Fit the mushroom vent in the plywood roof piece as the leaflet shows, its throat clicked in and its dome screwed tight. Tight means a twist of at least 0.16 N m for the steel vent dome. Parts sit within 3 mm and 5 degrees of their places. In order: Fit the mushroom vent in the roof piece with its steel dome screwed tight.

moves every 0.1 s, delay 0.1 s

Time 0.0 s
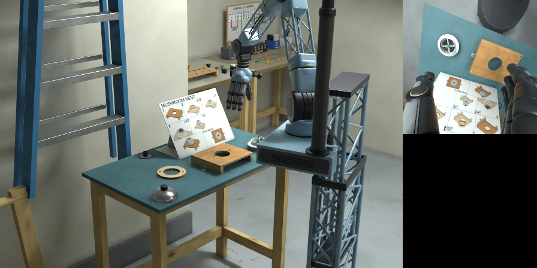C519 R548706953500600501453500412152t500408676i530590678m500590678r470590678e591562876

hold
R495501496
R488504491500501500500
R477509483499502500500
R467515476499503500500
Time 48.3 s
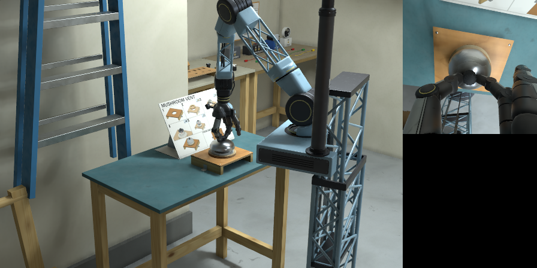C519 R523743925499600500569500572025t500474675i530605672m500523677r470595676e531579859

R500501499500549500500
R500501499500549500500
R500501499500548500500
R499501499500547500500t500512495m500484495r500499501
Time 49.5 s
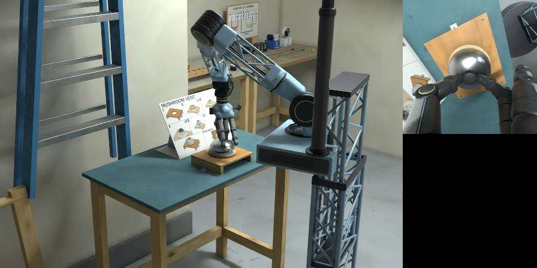C519 R522743925500600500527500404025t500474675i530605672m500522677r470594676e505598840

R500501500501512500500
hold
hold
R500500500t500510497i500502499m500487496
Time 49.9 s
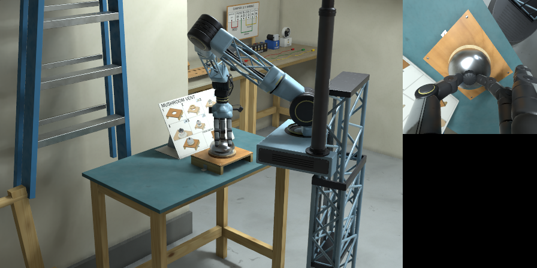C519 R522743925500600500503500400025t500474675i530605672m500522677r470594676e502601838

Rt500504499i500501499m500495499
R500499500t500499500i500499500m500500501
R501498499500498500500i500499500m500501500
R501499500500487500500t500499500i500498502
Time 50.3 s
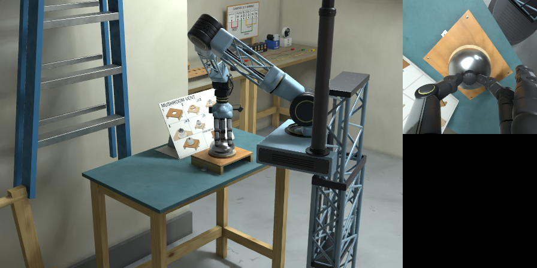C519 R522743925500600500504500400027t500473675i530605672m500523678r470594676e502600838

R501499501500474500500i500497502m500501499
R501499501500463500500t500498500m500503500
R500500500500457500500t500493500i500507496m500508500r500509496
R500500500500455500500t500494500i500515490m500508500r500519490e516485511
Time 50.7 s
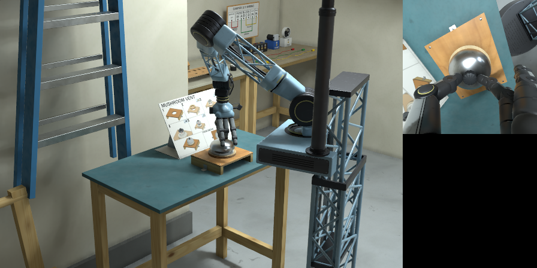C519 R523742925500600500537500407030t500472675i530603673m500525677r470594676e506596841

R500500500500455500500i500517488r500520489
R500499499500454500500t500498500i500513490r500516489
R500499500500453500500i500506495m500501501r500511492
R501500500500453500500i500505495r500509492
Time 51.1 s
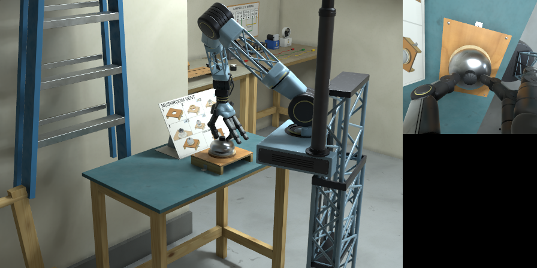C519 R522742925500600500588500452044t500466675i530619662m500533677r470615665e514589846

R501500500499453500500
R501500499499453500500i500505496r500504497
R500499500500452500500e519488514
R500499500500451500500r500501499
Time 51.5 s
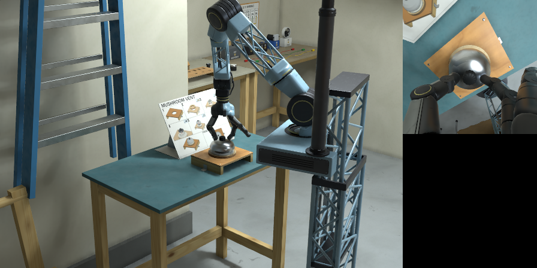C519 R523742925500600500598500521045t500465675i530620661m500534678r470624658e522583853

R500500500500450500500
R501500501499449500500
R501500500499448500500
R500499500499448501500
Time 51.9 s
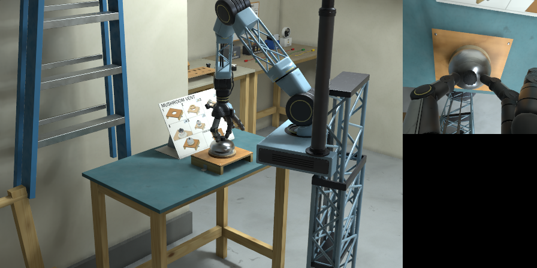C519 R523742925501600500557499582045t500465675i530623658m500533678r470624657e531579860

R501499500500448501500
R501500501500448500500
R500500501500448500500
R500500500499448500500e519497514
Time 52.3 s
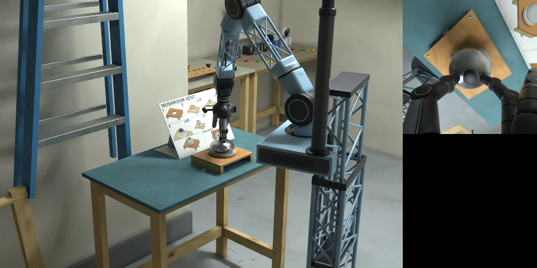C519 R523742925500600501481499598045t500465675i530623658m500533678r470625657e541575867

R501499500499448500500
R500499500500448500500
R499500501500449501500
R500500501499449501500
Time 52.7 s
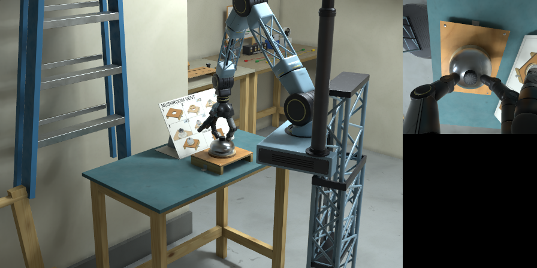C519 R523742926500600501417500556045t500465675i530623658m500533678r470625657e549574873

R500500501499448500500
R500500500500448500500
R499500499500448500500
R500500500500449500500
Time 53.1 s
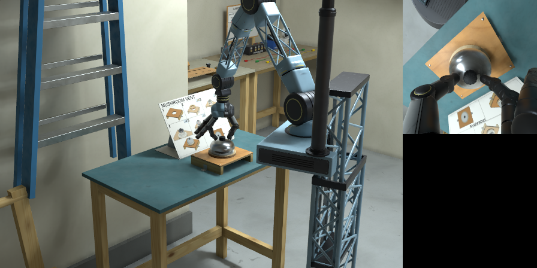C519 R523742926500600500402500481045t500465675i530623658m500533678r470625657e558574880

R500500500499449501500
R500500500499448501500
R500500500500448501500e518503514
R499500499500449500500
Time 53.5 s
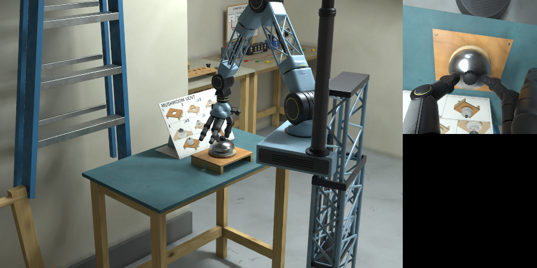C519 R523742926500600500444500417045t500465675i530623658m500533678r470625657e568574886

R499500498500456500500
R500500498500466500500
R501500499500481501500
R500500499500493501500
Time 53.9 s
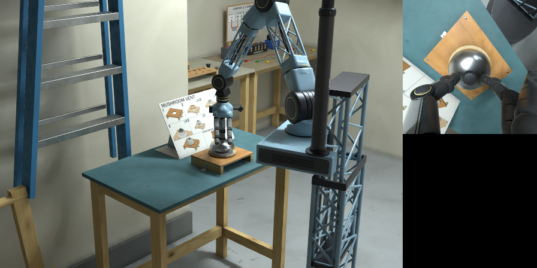C519 R523742925500600500507500400045t500465675i530623658m500533678r470625657e574576891

hold
hold
Rt500501501m500498500
Rt500504501m500495500
Rt500508500m500492500
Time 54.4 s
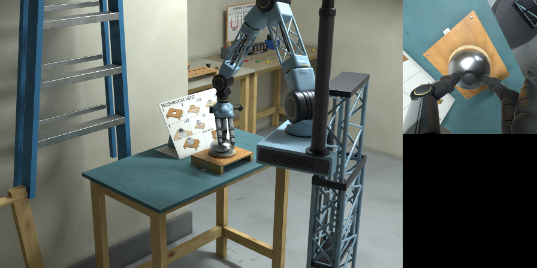C519 R523742925500600500513500401044t500465676i530623658m500533678r470625657e575576892

Rt500510500m500490500
Rt500503499i500501499m500497499
Rt500506498i500499501m500492497r500496503
Rt500510497i500496504m500486495r500493506
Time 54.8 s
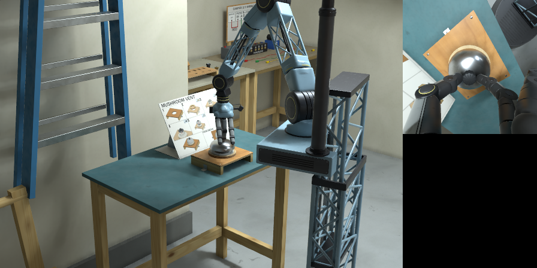C519 R523742925500600500513500401029t500472676i530623658m500524678r470625657e575576892

Rt500513496i500492506m500482494r500492506
R500500500500502500500i500491507m500484494r500492506
R499501500500512500500t500514495i500492506m500483494r500492506
R499502500500525499500i500492505r500492505
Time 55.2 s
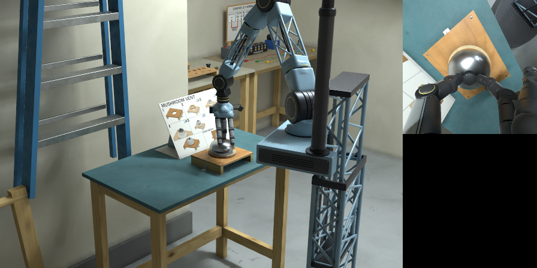C519 R523742925500600500512500401025t500473676i530615665m500522677r470616663e575576892

R499502500500538499500i500492505r500492505
R499502500500548500500t500513496i500492505m500482494r500492505
R499502500500552500500i500492505r500493504
R499502500500553500500r500493504
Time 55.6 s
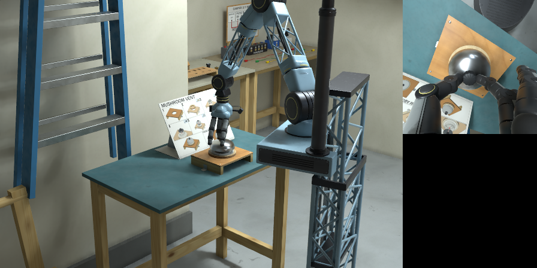C519 R523742925500600500461500408025t500474675i530606671m500522677r470607670e569575888

R499502500500553499500r500493504
R500502501500553499500r500494503
R500502501500553500500r500494503
R500502501500553500500
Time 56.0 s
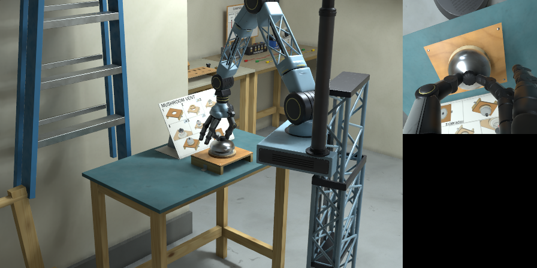C519 R522742925500600500407500463025t500474675i530600675m500522677r470598674e560574882

R500502501500553499500
R500502501500553499500
R500502501501553499500e475503483
R501502501501553499500
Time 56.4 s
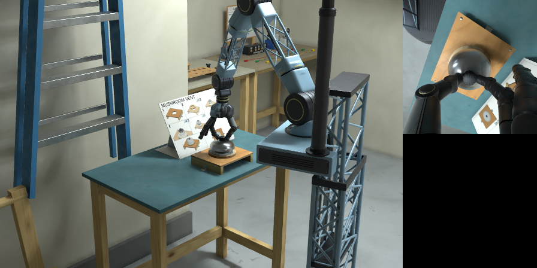C519 R522742926500600500408500540025t500474675i530600675m500522677r470595676e552574876

R501502501500553500500
R501502501500553500500
R502502500500553500500
R501502500500553499500
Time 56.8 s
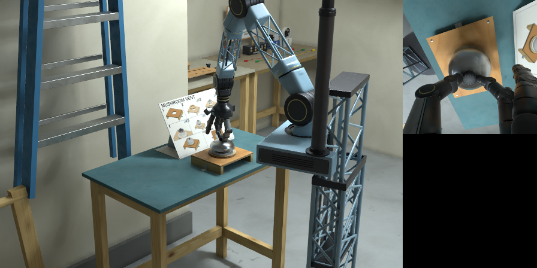C519 R523743926499600500464500593025t500474675i530600675m500522677r470595676e543575869

R502502500500553499500e473509482
R502502500500553499500
R502502499501553500500
R502502499501553500500
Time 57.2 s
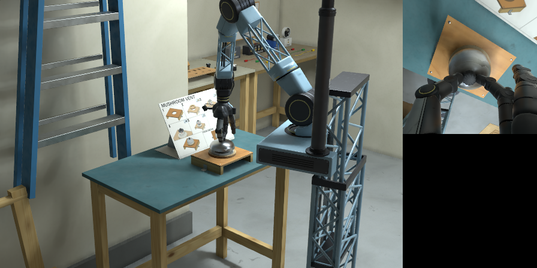C519 R523743926500600500541500591025t500474675i530600675m500522677r470595676e533578862

R501502499500552499500
R501502499500551499500
R501502498500550500500
R501502498500549500500
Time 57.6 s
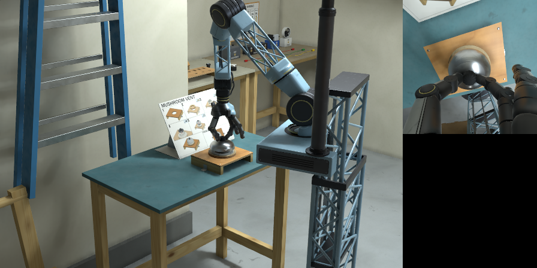C519 R523743925500600500593500537025t500474675i530600675m500522677r470595676e524582855

R501502498500548500500
R500502498500548500500e476518483
R500502498500548500500
R500502498500547499500
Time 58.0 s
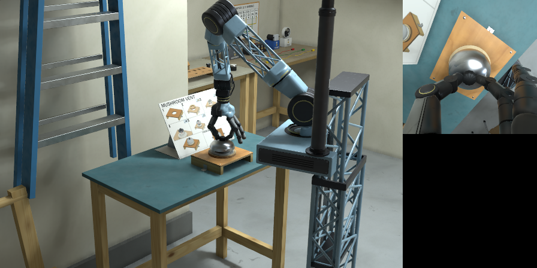C519 R523743925499600500594501466025t500473675i530600675m500522677r470595676e515588848

R500502498500546499500
R500502499500545500500
R499502499500544500500
R499502499500540500500
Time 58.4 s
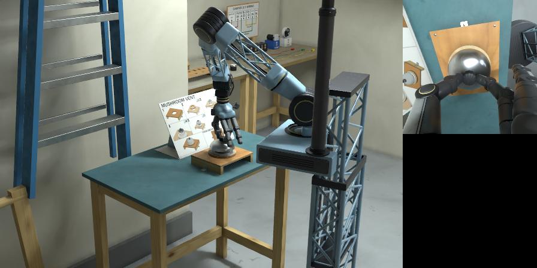C519 R523743925500600500551500414025t500473675i530600675m500522677r470595676e507595842

R499502499500535500500e486516490
R500502499500523500500
R500502499500510500500
hold
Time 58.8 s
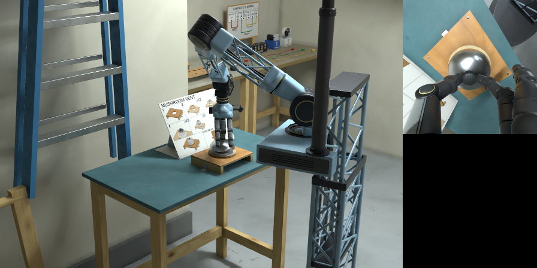C519 R523743925500600500504500400025t500473675i530600675m500522677r470595676e502601837

hold
R500501499t500509497m500489496
Rt500502499m500497499
R500500499t500499500m500501500
R500499500500497500500
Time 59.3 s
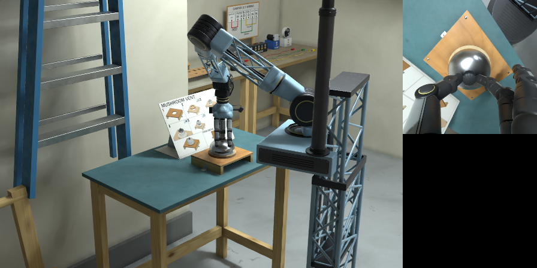C519 R523743925500600500501500400026t500472676i530600675m500522677r470595676e502601837

R500499501500486500500t500499500m500501500
R500500501499473500500m500501500
R500500501499463500500t500497500m500503500
R500500501500457500500t500493500i500510494m500509501r500512494e514486510
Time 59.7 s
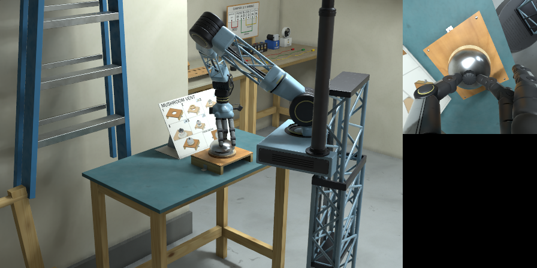C519 R523743925500600500529500404030t500471676i530600675m500524677r470595676e504598839

R500499500500455500500t500494500i500514491m500510501r500520489
R500499499500455500500i500514491m500506501r500520488
R500499500500454500500i500513491r500516489
R501500500500453500500i500511491r500511491
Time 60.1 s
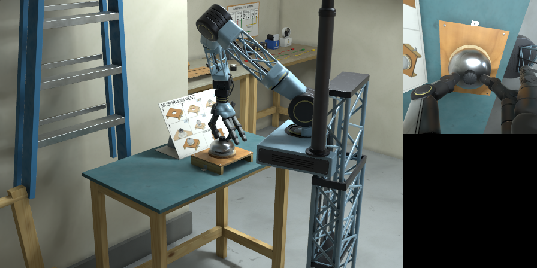C519 R523743925500600500582500443045t500465676i530614666m500533678r470614665e511592844

R501500500500453500500r500508494
R501500499500453500500i500505496e518487514
R500500499499453500500r500502498
R500500500499453500500i500505496r500501499
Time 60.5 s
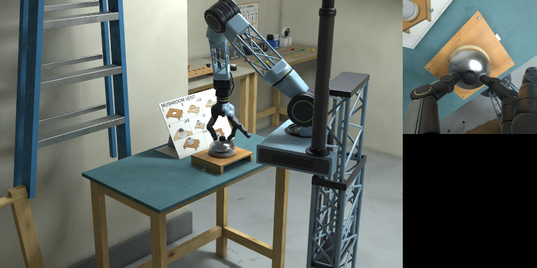C519 R523743925500600500599500511045t500465676i530621660m500533678r470624658e519585850

R501500500500452500500
R501499500500450501500
R501499500499449500500
R500499501499449500500i500502498
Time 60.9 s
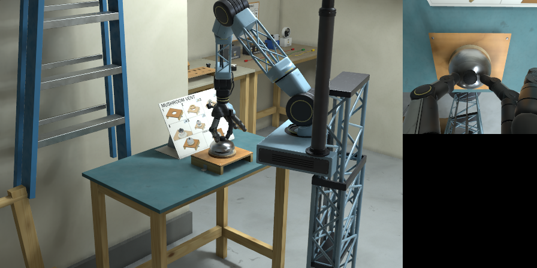C519 R523743925500600500566500575045t500465676i530623659m500533678r470625657e528580857

R500500501499449500500
R500500500500448501500
R501500500500447501500
R501499501499446500500e520495515
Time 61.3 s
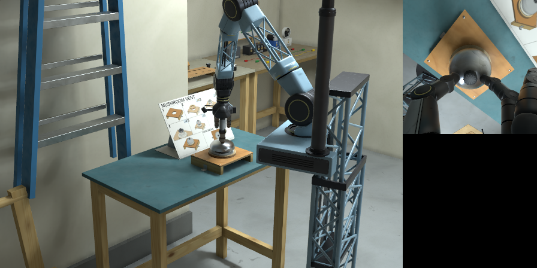C519 R523743925500600500493500600045t500465676i530623659m500533678r470625657e538576865

R500499500499446500500
R499500500499446500500
R500500501500446501500
R500500501500446501500i500503497
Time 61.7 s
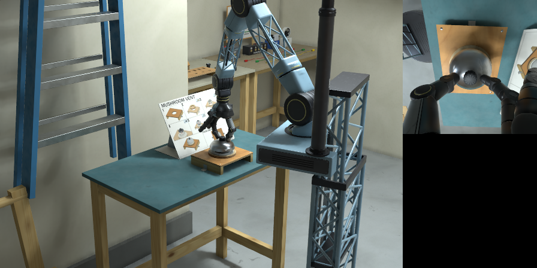C519 R523742925501600500422500563045t500465676i530623659m500533678r470625657e547574871

R500500500500446500500
R500500500499446500500
R500500500499446500500
R500500501499446501500
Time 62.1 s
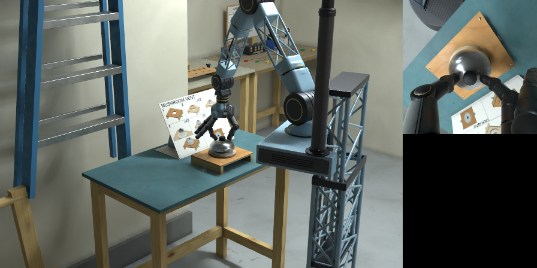C519 R523742926500600500401500486045t500465676i530622659m500533678r470625657e556574878

R500500500500446501500
R500500500500446501500e518502513
R500500499500446500500
R499500499500449500500
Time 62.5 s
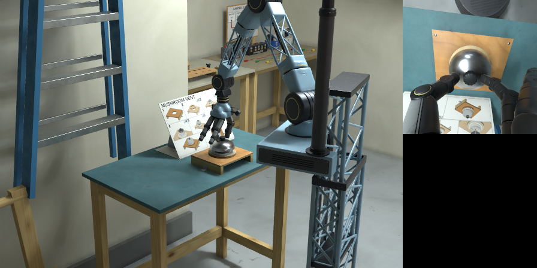C519 R523742926500600500443500418045t500465676i530622659m500533678r470625657e565574885

R499500499500457500500
R500500498500469501500
R500500498499484501500
hold
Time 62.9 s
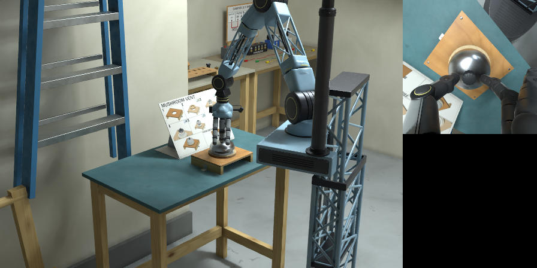C519 R523742925500600500496500400045t500465676i530622659m500533678r470625657e571575890

R500500500500500500500
hold
hold
Rt500502500i500502498m500497500
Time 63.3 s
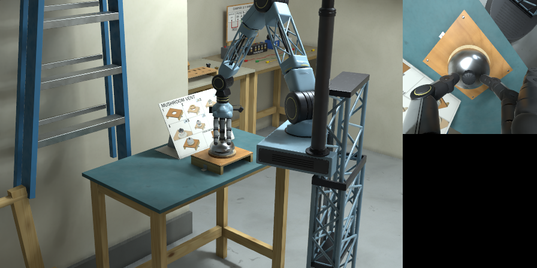C519 R523742925500600500498500400045t500465676i530622659m500533678r470625657e572575890

Rt500506500m500494500
Rt500509500m500491500
Rt500511500i500503497m500489500
Rt500502500i500503497m500496499r500499501
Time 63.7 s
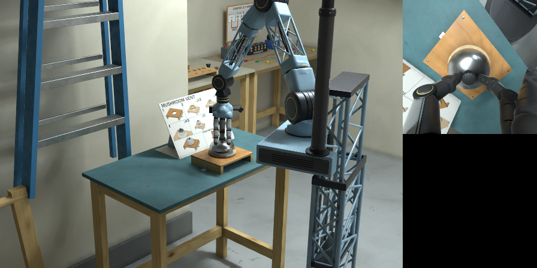C519 R523742925500600500498500400032t500471676i530621660m500526678r470625657e572575890

Rt500505498i500500499m500492497r500494505
Rt500510496i500497503m500485494r500493506
Rt500512495i500494505m500483493r500493506
R500500500500504500500t500514496i500494505m500482494r500492506
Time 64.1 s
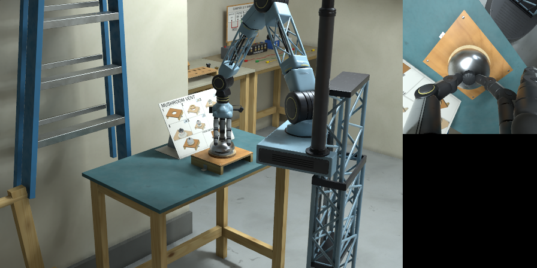C519 R523743925500600500498500400026t500473675i530618663m500522677r470619661e572575890

R500501500500517500500i500493505r500492506
R500502500500531499500i500494504r500492506
R499502500500544499500i500496503r500492505
R499502500500552500500i500495503r500492505
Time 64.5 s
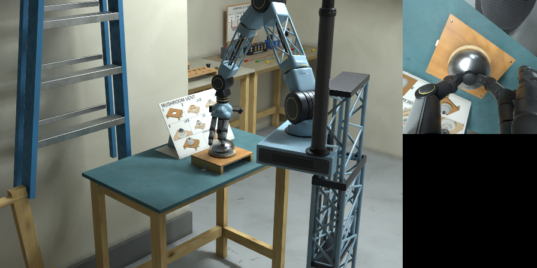C519 R522743925500600500466500406025t500473675i530610669m500521677r470611668e569575888

R500502500500555500500
R500502500500555499500i500498501r500493504
R500502500500555499500i500497501
R500502500500556499500i500496502
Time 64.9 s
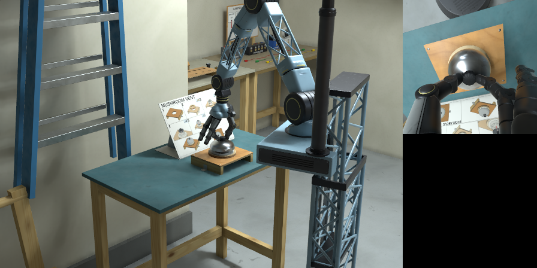C519 R522743925500600500408500460025t500473675i530606671m500522677r470602673e561574882

R500502501501556500500
R501502501501555500500i500495503r500498501
R501502500500555499500
R501502500500556499500
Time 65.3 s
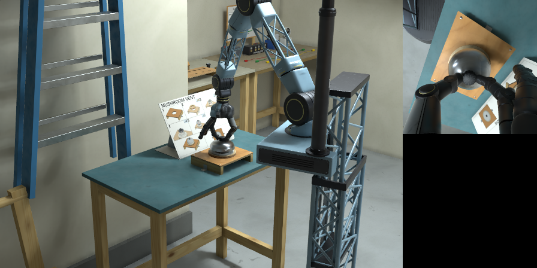C519 R523743926500600500409499540025t500474675i530600674m500522677r470599675e553574876

R501502500500556499500e474505483
R501502500500555500500
R501502500500555500500
R502502500500555499500
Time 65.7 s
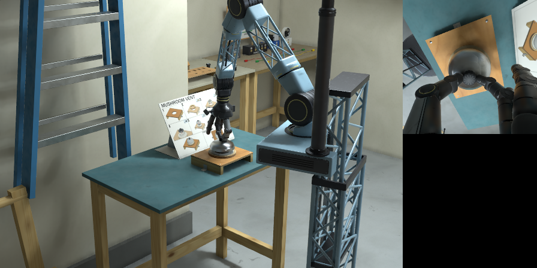C519 R523743926499600500468500595025t500474675i530598675m500522677r470598675e543575869

R502502500500554499500
R501502499501553499500
R502502499501553499500
R501502499500553500500e474512482
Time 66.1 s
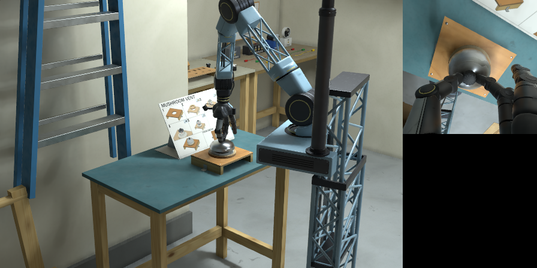C519 R523743926500600500546500589025t500474676i530598675m500522677r470598675e534578862

R501502499500552500500
R501502499500551499500
R501502499500550499500
R501502499500549500500
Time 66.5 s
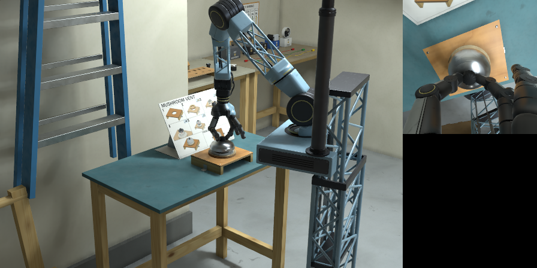C519 R523743925500600500595500532025t500473676i530598675m500522677r470598675e523583854

R501502499501548500500
R501502499500547499500
R500502498500546499500
R500502499500546500500
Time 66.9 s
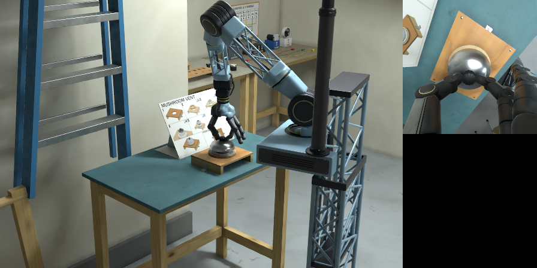C519 R523743925500600500593500462025t500473676i530598675m500521677r470598675e515588848

R500502499500546500500e480518485
R500502499500546500500
R500502499500545500500
R500502499500543500500
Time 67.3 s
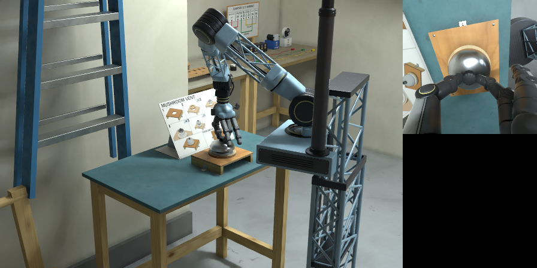C519 R523743925500600500548500412025t500473676i530598675m500521677r470598675e507595842

R500502499500539499500
R500502499500531499500e486516490
R500502500500517500500
hold
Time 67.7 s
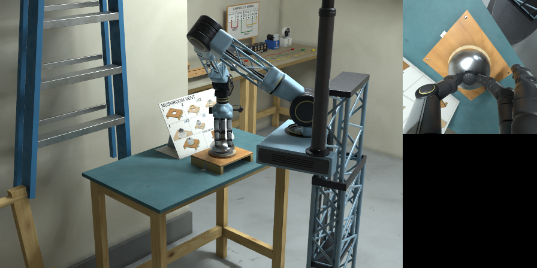C519 R523743925500600500498500400025t500473676i530598675m500521677r470598675e501602837

hold
Rt500512496m500485495r500499500
R500501499t500506498m500493498
R500500499t500499500m500500501r500501500
R500500500500497500500m500501500r500501500
